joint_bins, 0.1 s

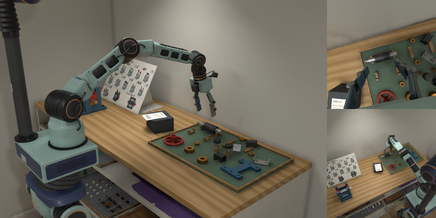R joints -14 61 -36 54 37 59 -18, 761 -15 137, 25 -1 -97, 0 -100 1, 89. Torso joints 421. Base. Camera -521 -1257 830, 59 72 -36, 77 -63 -1

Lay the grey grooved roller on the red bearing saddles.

130 130 128 124 128 130 128 164 128 128 128 128
